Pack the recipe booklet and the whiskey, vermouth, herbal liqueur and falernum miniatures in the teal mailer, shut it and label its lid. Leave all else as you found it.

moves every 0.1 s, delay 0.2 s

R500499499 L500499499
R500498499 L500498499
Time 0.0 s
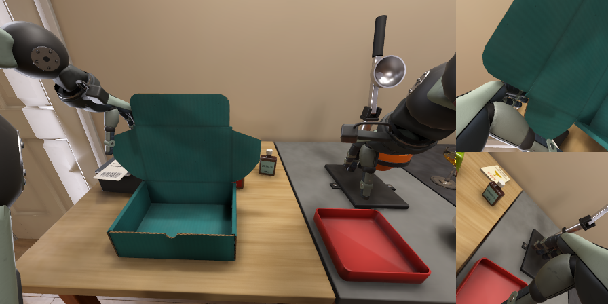C529 R562556326501600499527500596081t513490603i518589604m503590605r489590602e580518242 L443545347500600500473500404081t513510603i518411604m503411605r489410602e460512268 E515529

R500496499e500496501 L500496499e500496501
R500491499e501492501 L500491499e501492501
R500487499e501487501 L500487499e501487501
R500483499e500484501 L500483499e500484501
R500480499e500480501 L500479499e500481501
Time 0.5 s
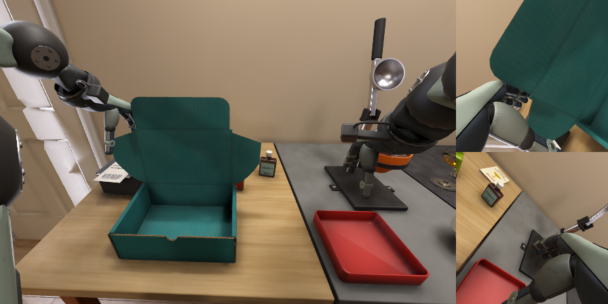C529 R562555326501600499527500596081t513490603i518589604m503590605r489590602e580518242 L443545347500600500473500404081t513510603i518411604m503411605r489410602e459512268 E515529

R500476499e499478501 L500476499e499478501
R500472499e497477501 L500473499e497477501
R500472499e497477501 L500472499e496478500
R500476498e499478500 L500475498e498478501
R500479499e500479501 L500478498e500479501
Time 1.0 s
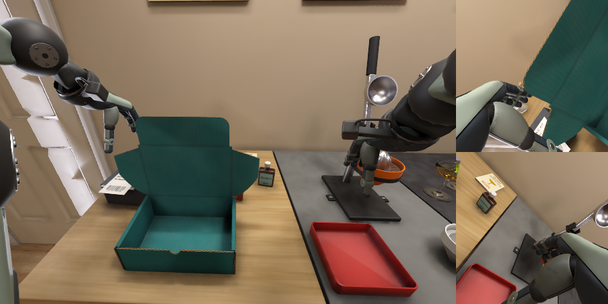C529 R562554326501600499527500596081t513490603i518589604m503590605r489590602e579517242 L443544347500600500473500404081t513510603i518411604m503411605r489410602e458512268 E515529

R500479499e500479501 L500479499e501479501
R500478499e500479501 L500478499e500479501
R500478499e500479501 L500479499e501479501
R500478499e500479501 L500478499e500479501
R500478499e500479501 L500478499e500479501
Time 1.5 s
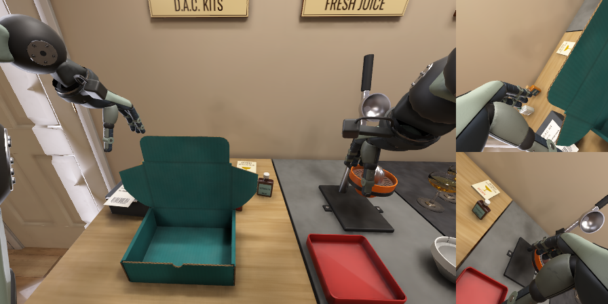C529 R562554326501600499527500596081t513490603i518589604m503590605r489590602e579517242 L443544347500600500473500404081t513510603i518411604m503411605r489410602e458512268 E515529

R500477499e500479501 L500477499e499479501
R500478499e500479501 L500478499e500479501
R500479498e500479501 L500479499e501479501
R500478498e500479501 L500478498e500479501
R500478499e500479501 L500478498e500479501
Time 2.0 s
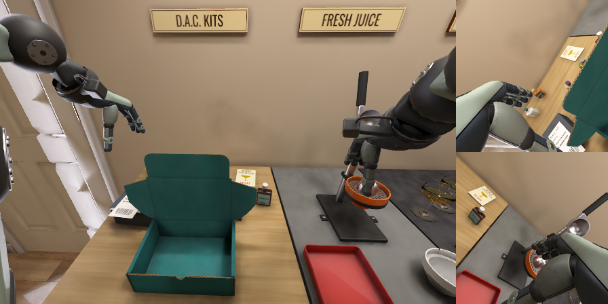C529 R562554326501600499527501596081t513490603i518589604m503590605r489590602e579517242 L443544347500600500473500404081t513510603i518411604m503411605r489410602e458512268 E515529

R500479499e500479501 L500478499e501479501
R500478499e500478501 L500478499e500479502
R500478499e500479501 L500478499e501479502
R500478499e500479501 L500478499e500479501
R500478499e500479501 L500477499e499479501
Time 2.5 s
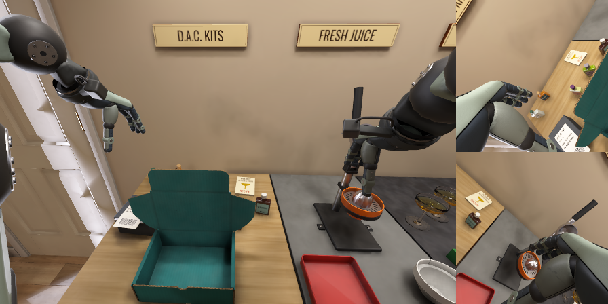C529 R562554326501600499527500596081t513490603i518589604m503590605r489590602e579517242 L443544347500600500473500404081t513510603i518411604m503411605r489410602e458512268 E515529

R500477498e499479501 L500477498e499479501
R500479498e500479501 L500479498e501479501
R500478499e500479501 L500479498e501479501
R500479499e501479502 L500479499e501479501
R500478499e500479502 L500477499e499478501
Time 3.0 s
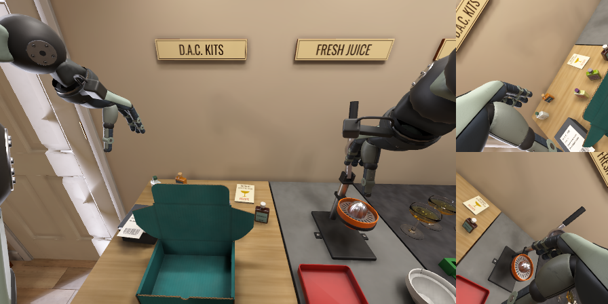C529 R562554326501600499527501596081t513490603i518589604m503590605r489590602e579518242 L443544347500600500473500404081t513510603i518411604m503411605r489410602e458513268 E515529

R500477499e500478501 L500477499e499478501
R500476498e499478501 L500476499e500478501
R500477498e500478501 L500477498e500478501
R500479499e501479501 L500479498e502479502
R500483499e503480501 L500483499e504479502
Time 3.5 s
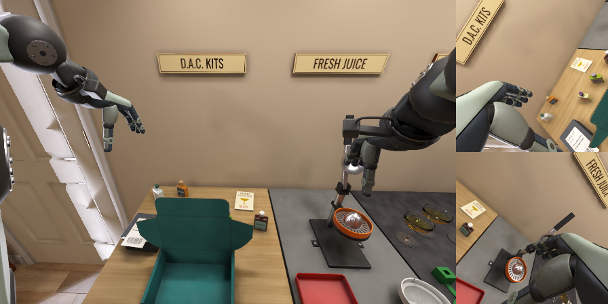C529 R562554326501600499527500596081t513490603i518589604m503590605r489590602e579517242 L443544347500600500473500404081t513510603i518411604m503411605r489410602e458512268 E515529

R500488499e503484501 L501488499e505483502
R500492499e502490501 L501491499e502490501
R501495498e500496501 Le500496501
R500497498
hold
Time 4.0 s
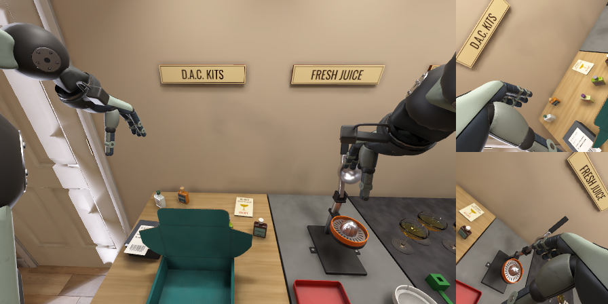C529 R562556326500600499527501596081t513490603i518589604m503590605r489590602e580518242 L443546347500600500473500404081t513510603i518411604m503411605r489410602e460512268 E515529

hold
hold
hold
E493513
E481536
E469559
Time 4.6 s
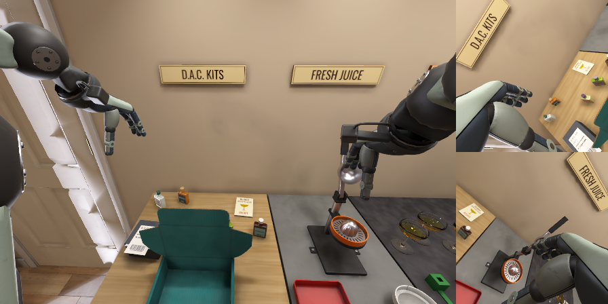C529 R561556326501600499526501596081t513490603i518589604m503590605r489590602e580517242 L443545347500600500473500404081t513510603i518411604m503411605r489410602e459512268 E515529

E465565
E474549
hold
hold
hold
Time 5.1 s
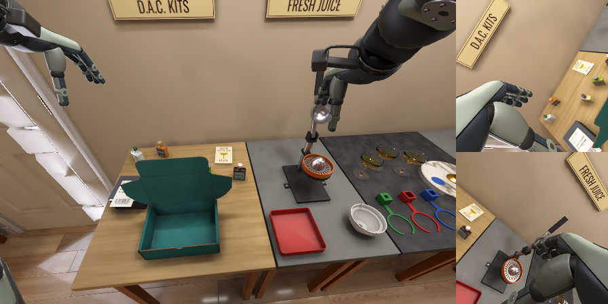C544 R547550336501600499513501599081t513490603i518589604m503590605r489590602e577512255 L427540340500600500486500401081t513510603i518411604m503411605r489410602e454506264 E507544

hold
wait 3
B504506497
B511517493
B521530487
R494501504 B528540482
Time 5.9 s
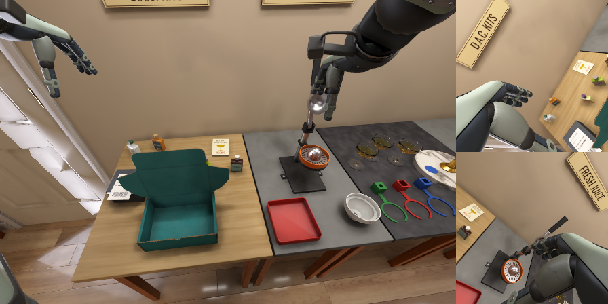C545 R547550336500600500512500599081t513490603i518589604m503590605r489590602e576512256 L426539340500600500487500401081t513510603i518411604m503411605r489410602e454506264 E507545

B533547479
B535550478
B534549479
B530543480
B524534484
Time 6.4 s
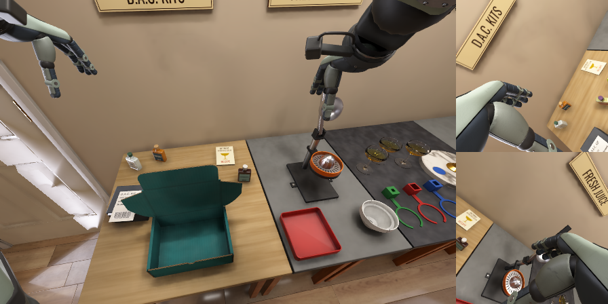C545 R547550337501600499512501599081t513490603i518589604m503590605r489590602e577512256 L426540340500600499487499401081t513510603i518411604m503411605r489410602e454506264 E507545

B516522490
L504497496
hold
hold
hold
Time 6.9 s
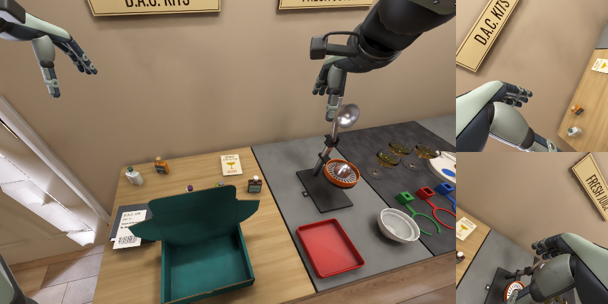C545 R548550335501600499512501599081t513490603i518589604m503590605r489590602e579512254 L427540339501600499487499401081t513510603i518411604m503411605r489410602e456506262 E507545

hold
hold
hold
hold
hold
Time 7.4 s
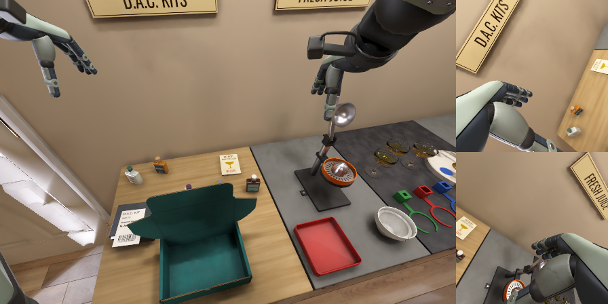C545 R547550336501600499512501599081t513490603i518589604m503590605r489590602e577512256 L426540340500600499487500401081t513510603i518411604m503411605r489410602e454506264 E507545

hold
hold
R496511502501494498500 L497508508506497497500
R491524504503487495500 L494517517513494494500
R488535505504482493500 L492525525519491491500
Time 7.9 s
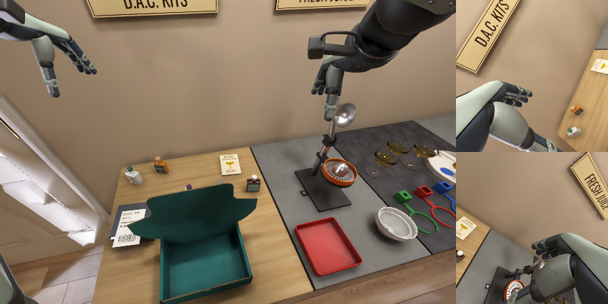C545 R547550336501600500512500599081t513490603i518589604m503590605r489590602e577512256 L426539340500600500487500401081t513510603i518411604m503411605r489410602e454506264 E507545

R487541505504479493500 L490529529523490488500
R485547505505477492500 L488534531524489486500
R484550505505476492500 L487537532524489484500
R484551506506475492500 L488540533523488482500
R486551506506474492500e516524520 L491543532522488480500
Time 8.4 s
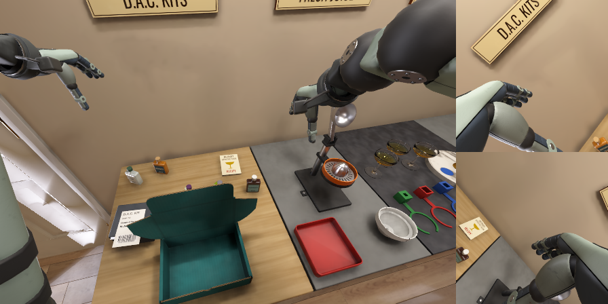C545 R540571340512599509476494597081t513490603i518589604m503590605r489590602e586519262 L422554356517591537508536407081t513510603i518411604m503410605r489410602e457509271 E507545

R487551505506474492500e515526522 L494546530519487478500
R489551505506474493500 L496548527517486477500e473522535
R490551505507474494500 L499551523514485477500e475524532
R490551504507474494500 L501552518510484477500e481525529
R490549504507475494500 L505551512505484478500e487522523
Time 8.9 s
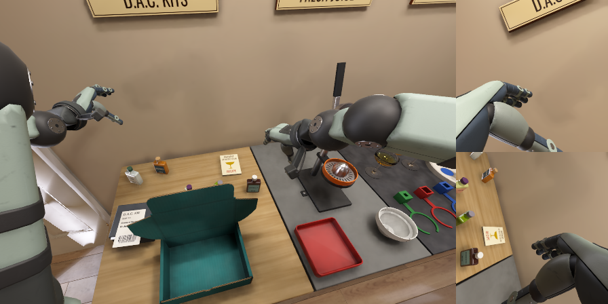C545 R534595343518595525438492578081t513490603i518589604m503590605r489590602e592529270 L419575371534566567542554427081t513510603i518411604m503410605r489410602e447516284 E507545

R491546505507476494500 L507549507502484480500e482518516
R493542506507478495500 L509544501498484484500e472514508
R493537505507480495500 L509537495495484488500e469513505
R493534504507481496500 L509533491492485490500e481516510
R493536505506481496500 L510534486488484492500e505517516
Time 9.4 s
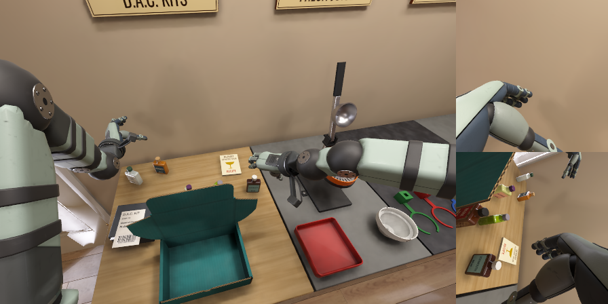C545 R528620346512590542410492543081t513490603i518589604m503590605r489590602e596544279 L421601378533547582577536448081t513510603i518411604m503410605r489410602e436526294 E507545

R495540508506480495500 L513535481483481494500e524516518
R497539510506481495500 L513539483483479495500e531522521
R499534509506483496500 L511545490486478495500
R499524506504488497500 L508550500492478494500
R499511502 L504550509498480493500
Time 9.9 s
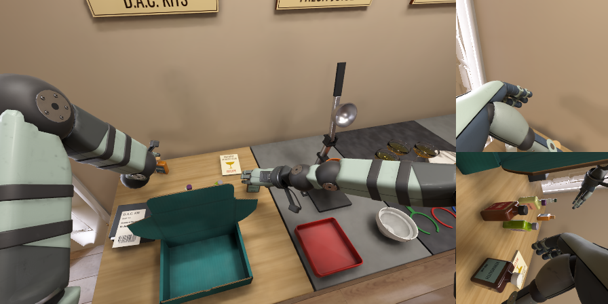C545 R525641351502583555400498506081t513490603i518589604m503590605r489590602e593560288 L427623371514563576595513472081t513510603i518411604m503410605r489410602e441538304 E507545

L502545514501483493500
L501537514503487494500
L501524510503492497500
L501510504
L500501500501499500500
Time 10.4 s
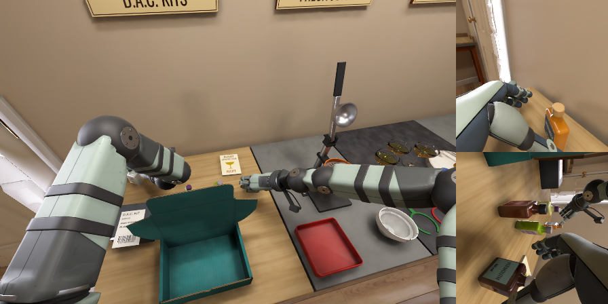C545 R525646352499582557400500498081t513490603i518589604m503590605r489590602e592562289 L428645375499565576600501501081t513510603i518411604m503410605r489410602e448557312 E507545

hold
hold
hold
hold
L499498499
hold
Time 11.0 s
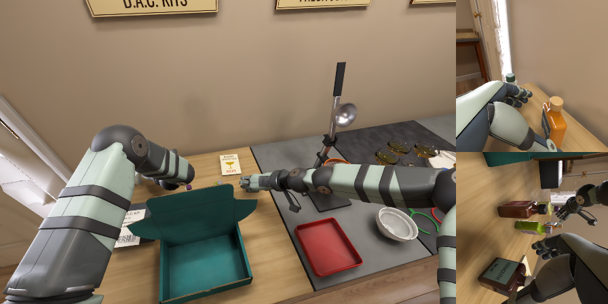C545 R525645352499582557400500499081t513490603i518589604m503590605r489590602e592562289 L429648377497564577600500504081t513510603i518411604m503410605r489410602e449561313 E507545

hold
L500499499
hold
R500500500t500502501i500498501m500498500r500498500
R500505502t500505501i500495501m500495500r500495500
R499510505t500504501
R499514508t500504500i500495500m500495500r500495500
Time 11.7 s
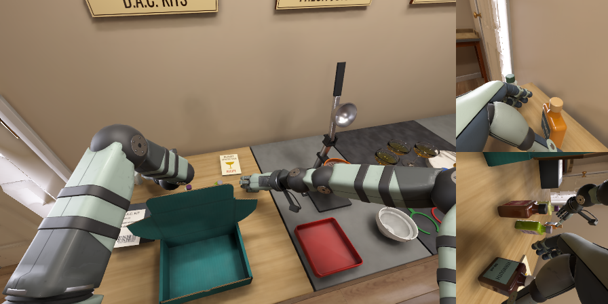C545 R525646352499582557400500499081t513491604i518588605m503589605r489589602e592562289 L428647377497564577600500504081t513510603i518411604m503410605r489410602e449561313 E507545

R499515510500501500500t500506500i500495500m500495500r500495500
R500515509i500495500m500495500r500495500
R500512508t500506500i500495500m500495500r500495500
R500509506t500506500i500495500m500495500r500495500
R500507504t500506500i500495500m500495500r500495500
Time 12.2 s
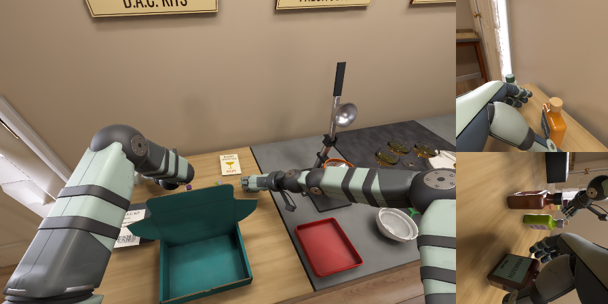C545 R525654357499582557400500500067t513500604i518579605m503580605r490580602e588568292 L428647377497564577600500504081t513510603i518411604m503410605r489410602e449561313 E507545

R500504502t500506500i500495500m500495500r500495500
Rt500506500i500495500m500495500r500495500
Rt500505500i500495500m500495500r500495500
Rt500505500i500499500m500495500r500495500
Rt499500500i500501500m500495500r500495500
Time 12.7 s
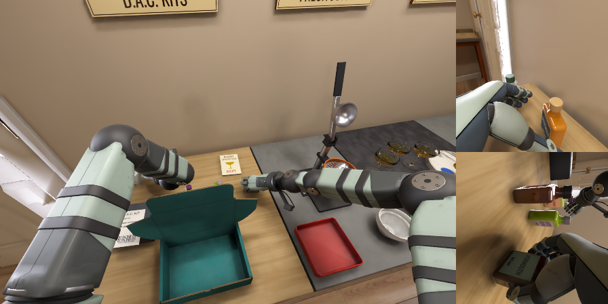C545 R525656359499582557400500499052t513507604i518572605m503573605r490572602e587570293 L428647377497564577600500504081t513510603i518411604m503410605r489410602e449561313 E507545

Rt500503500i500498500m500499500r500495500
Rt500509500i500494500m500499500
Rt501516499i500491500m500498500r500499500
Rt501516499m500497500r500499500
Rt501516498i500492499m500495499
Ri500491499
hold
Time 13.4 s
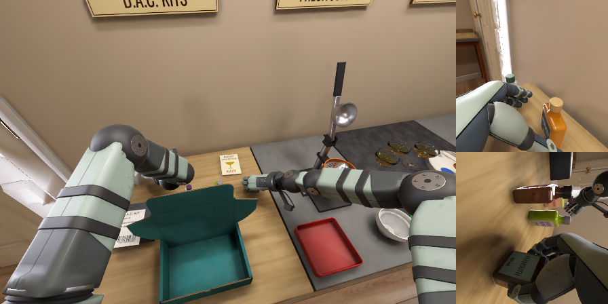C545 R525656359500582557400500500050t513509605i518571605m503572606r489569602e587570293 L428647377497564577600500504081t513510603i518411604m503410605r489410602e449561313 E507545

R500499498
R500498498
hold
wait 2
R499488499 L499501501t500497501i500503501m500503500r500504500
R499477499 L498503502t500494501i500507501m500507500r500507500
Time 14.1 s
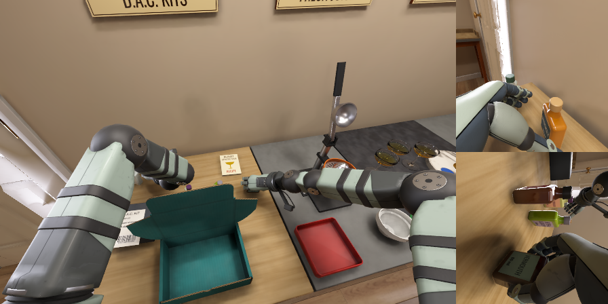C545 R525656359500582557400500500049t513509604i518571605m503571605r489569602e587570293 L428647377497564577600500504081t513510603i518411604m503410605r489410602e449561313 E507545

R499470499 L498504503t500490501i500510501m500510500r500510500
R500473498t499515498r500498500 L498504504t500495501i500502500m500502500r500505500
R500482498e503493497 L498505505t500491501i500503500m500503500r500504500
L498505505500499500500t500499500m500502500
Rt500514498r500498500 L499505505t500499500i500502500m500501500r500502500
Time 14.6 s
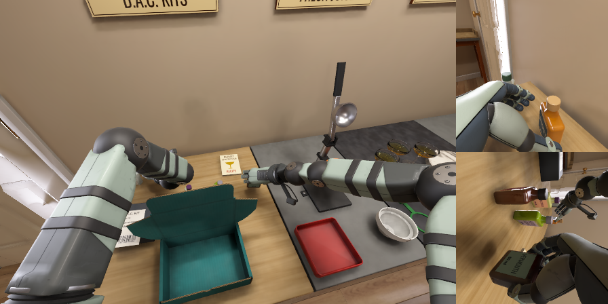C545 R524644359499582557400500500049t513509604i518571605m503571605r489567602e589562291 L427649379497564577600500504071t513502605i518418605m503417605r490419602e449563313 E507545

L500505505t500495500i500504500m500502500
L499505506t500500499i500501500m500502500
L499505506t500497500i500502500
R500499499 L500505506t500503499i500499500
L500504506
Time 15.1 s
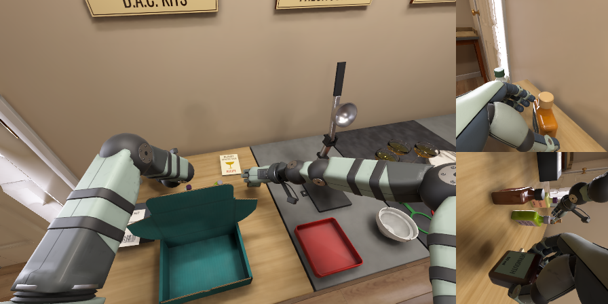C545 R524644359499582557400500500049t512509604i518571605m503571605r489565602e589562291 L427652382496564577600500505063t513497605i518422606m503421605r490421602e450567314 E507545

Rt501515499i499491500r500499500 L500504505
L500504504
L500502502
hold
hold
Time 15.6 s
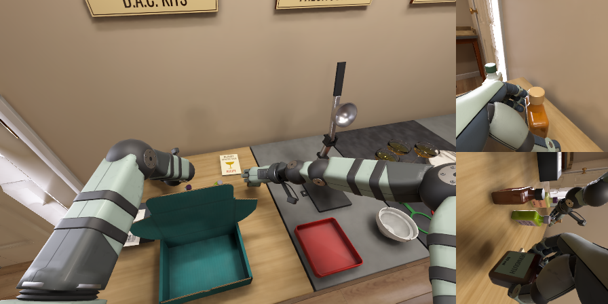C545 R525644359499582557400500500049t513509605i518571605m503571605r489565602e589563291 L427655385496564577600500505066t513500604i518422606m503421605r490421602e451571314 E507545

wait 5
Lt500495500i500502500m500503500r500504500
Lt500493500i500504500m500505500r500505500
Lm500505500r500505500
Lt500494500i500504500m500505500r500505500
Lt500499500i500504500m500505500r500505500
Li500504500m500505500r500505500
Li500504500m500499500r500499500
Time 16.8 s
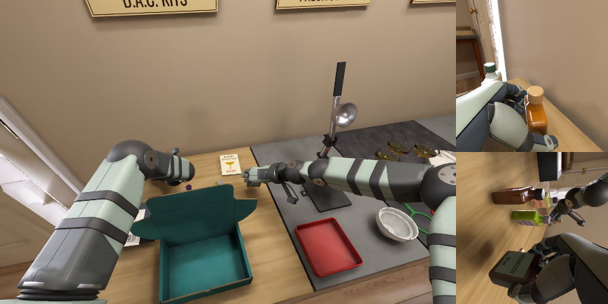C545 R525644359499582557400500500049t513509605i518571606m503571605r489565602e589563291 L427655386496564577600500505055t513494604i518426606m503427605r490427602e451571314 E507545

Li500504500m500499500
Li500505500r500498500
Li500499500
Lt500492501i500502500m500502500r500501500
Lt500486500i500505500m500504500
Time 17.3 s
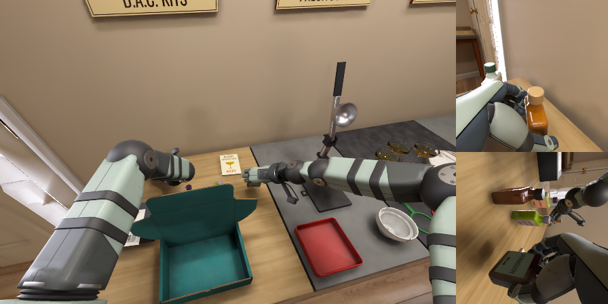C545 R525644359499582557400500500049t513509605i518571606m503571605r489565602e589563291 L427655386496564577600500505053t513495604i518431606m503428605r490427602e451571314 E507545

Lt500483499i500509499m500505499r500502500
Lt500485499
Li500510499m500506499r500503500
hold
L500499498
Li499509499m500505499
hold
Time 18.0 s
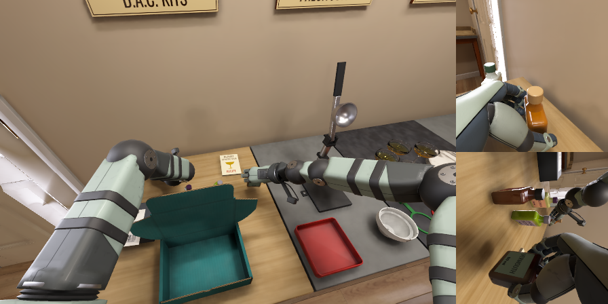C545 R525644359499582557400500500049t513509605i518571606m503571605r489565602e589563291 L427655386496564577600500505050t513492605i518431605m503429605r489428602e451571314 E507545

R500498499501503502500 L500493499
R501498498502510506500 L500481499
R502496496501516510500 L499469499500501500500
R504493493498520514500 L500462498500503500500
R506489491495523516500 L504459497500508498500
R509486490491524517500 L510457496500515497500
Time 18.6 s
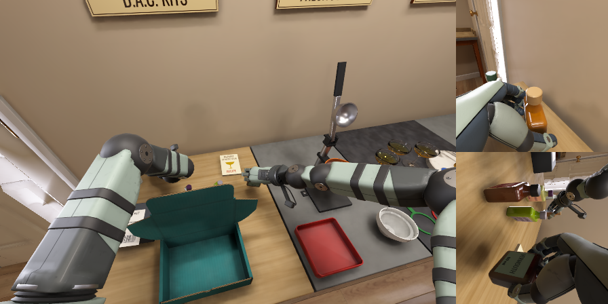C545 R525644358501581558401492512049t513509605i518571606m503571605r489565602e592564289 L427649385496564577600500504050t513492605i517431605m503429605r489428602e450565313 E507545

R510483488487524516500 L516456495500520497500
R511480486484523515500 L520457494500521499500
R512479485482523513500e511488488 L520462495500519501500
R514479484481524511500 L516471497500517502500
R516480482482526509500 L511482499500513502500
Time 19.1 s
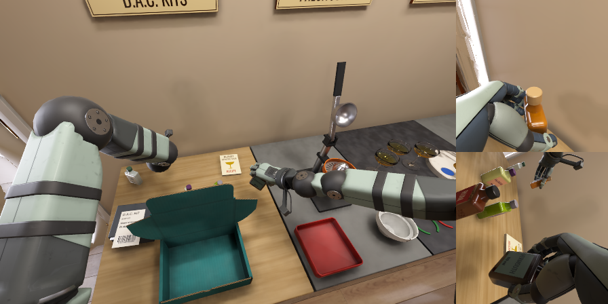C545 R529637353498591542420473554049t513509605i518571606m503571605r489565602e600563283 L434627384519564575598497478050t513492605i517431605m503429605r489428602e441542306 E507545

R516480479483527507500 L504491500
R517479476485528504500
R519479473486529501500 L500499499
R520480469488530499500
R521481467490531498500
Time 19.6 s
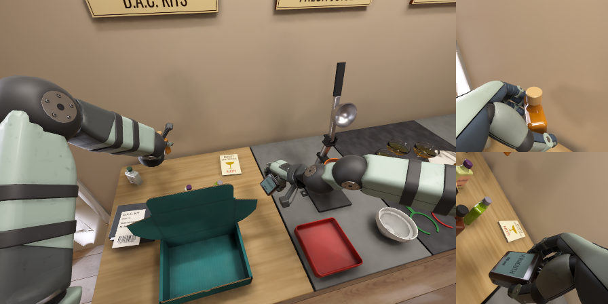C545 R539626341498599512463488592049t513509605i518571606m503571605r489565602e602550277 L439619384530564570592500461050t513492605i517431605m503429605r489428602e438534300 E507545

R522482465492531496500
R523483464494532494500
R523485464497532493500e462458494
R522487467499532492500e451453490
R519489471501532492500e441456489
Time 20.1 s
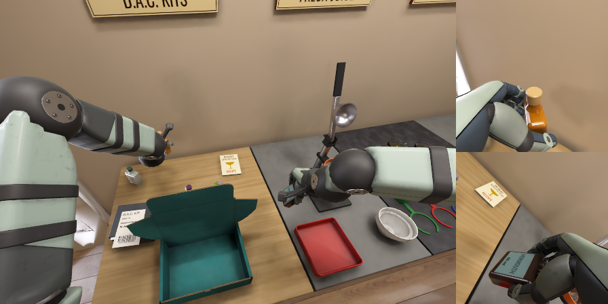C545 R551617324506600497517502599049t513509605i518571606m503571605r489565602e590532273 L439619384530564570592500461050t513492605i517431605m503429605r489428602e438534301 E507545

R516493476503532492500e435465492
R514496481505531492500e438478498
R511499486506529493500e444489502
R509501490507526495500e453497504
R507501493507522496500
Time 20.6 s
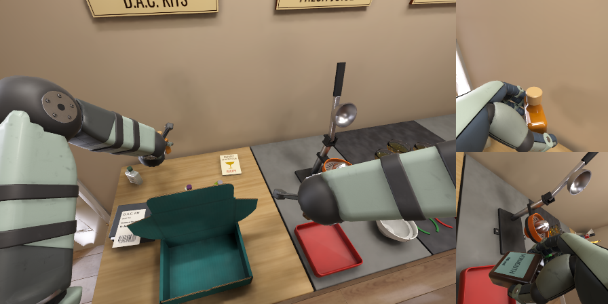C545 R560613313517599496562493578049t513509605i518571606m503571605r489565602e566516270 L439619384530564570592500461050t513492605i517431605m503429605r489428602e438534301 E507545

R504501496506515497500
R502500497503507499500
hold
hold
hold
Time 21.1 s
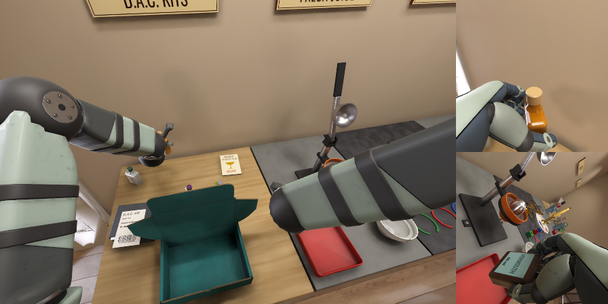C545 R563614310522597500583481552049t513509605i518571606m503571605r489565602e551516271 L439619384530564570592500461050t513492605i517431605m503429605r489428602e438534301 E507545

hold
hold
B498499505
R500500499500501500500 B495497513
B492494524
B489492533
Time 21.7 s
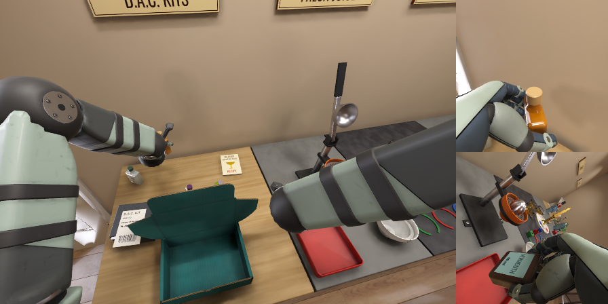C545 R563614310522598499583482552049t513509605i518571606m503571605r489565602e551516271 L439619384530564570592500461050t513492605i517431605m503429605r489428602e438534300 E507545

R501498497 B485490542
B482488551
B479485559
B477484566
B475482571
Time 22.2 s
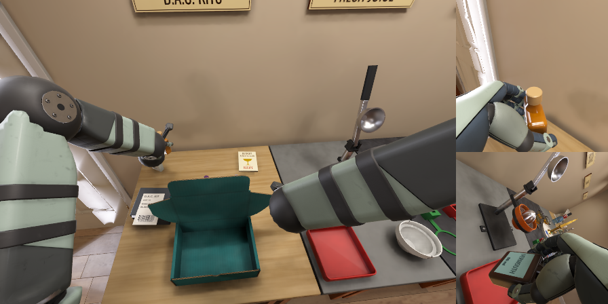C545 R563614310522597499583481552049t513509605i518571606m503571605r489565602e551516271 L439619384530564570592500461050t513492605i517431605m503429605r489428602e438534300 E507545

B474481576
B473479580
B472479584
B471478585
B471478585
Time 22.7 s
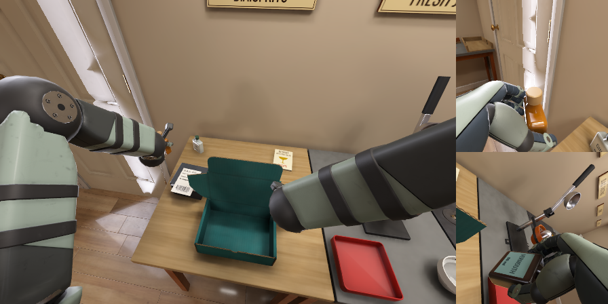C545 R563614310522597499583481552049t513509605i518571606m503571605r489565602e551516271 L439619384530564570592500461050t513492605i517431605m503429605r489428602e439534301 E507545

B471478585
B472479583
B473480580
Lt499485498i501508499m500504500 B474481575
B476483570
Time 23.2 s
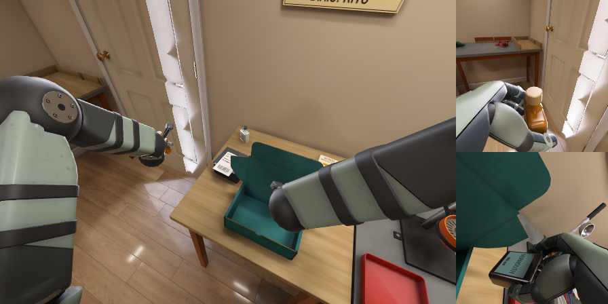C545 R563614310522597499583481552049t513509605i518571606m503571605r489565602e551517272 L439619384530564570592500461050t513492605i517431605m503429605r489428602e439534301 E507545

B478484563
B480486556
B483488548
Lt502486499i499508500 B486491540
B490493531
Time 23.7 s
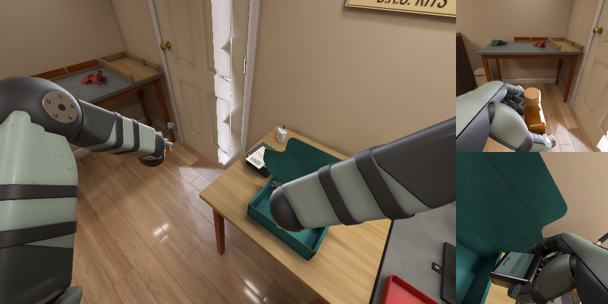C545 R563614310522598499583481552049t513509605i518571606m503571605r489565602e551517272 L439619384530564570592500461050t511492604i518431605m503428606r489428602e438534301 E507545

B493495521
B496497510
hold
hold
hold
